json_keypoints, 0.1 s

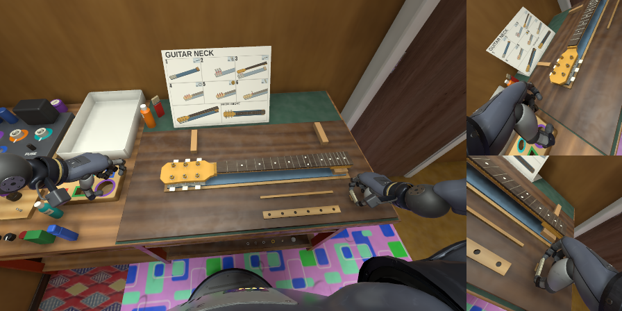R 337 -453 882, 0 0 -100, 100 -8 0, 23, tips 15 20 125, 15 73 126, 6 43 64, -10 41 57, -22 41 53. L 436 281 994, 0 0 -100, -77 63 0, 37, tips 15 -11 112, 15 -82 113, 6 -43 74, -10 -41 66, -21 -39 60. Base. Head -9 54. Camera 122 -12 1492, 58 -9 -81, -16 -99 0
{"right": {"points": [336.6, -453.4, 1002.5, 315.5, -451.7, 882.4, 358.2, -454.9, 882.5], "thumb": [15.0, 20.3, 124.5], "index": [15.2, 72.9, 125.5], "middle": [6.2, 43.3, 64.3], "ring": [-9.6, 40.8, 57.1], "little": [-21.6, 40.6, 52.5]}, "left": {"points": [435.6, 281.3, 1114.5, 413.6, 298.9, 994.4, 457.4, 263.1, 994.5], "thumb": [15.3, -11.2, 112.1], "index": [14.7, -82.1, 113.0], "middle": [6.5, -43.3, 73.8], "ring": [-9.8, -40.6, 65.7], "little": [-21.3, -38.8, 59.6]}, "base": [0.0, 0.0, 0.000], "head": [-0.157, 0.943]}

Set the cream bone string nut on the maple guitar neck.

{"right": {"points": [341.8, -439.2, 1016.0, 327.8, -438.2, 896.0, 356.1, -440.3, 896.1], "thumb": [16.0, 35.2, 121.6], "index": [16.9, 57.3, 122.4], "middle": [6.3, 44.3, 62.7], "ring": [-9.7, 40.9, 56.8], "little": [-21.4, 41.0, 51.7]}, "left": {"points": [435.6, 281.5, 1114.3, 413.8, 298.9, 994.3, 457.4, 263.3, 994.4], "thumb": [15.3, -11.1, 112.1], "index": [14.5, -81.7, 113.1], "middle": [5.8, -43.4, 73.2], "ring": [-9.8, -40.6, 65.2], "little": [-20.7, -38.8, 59.5]}}
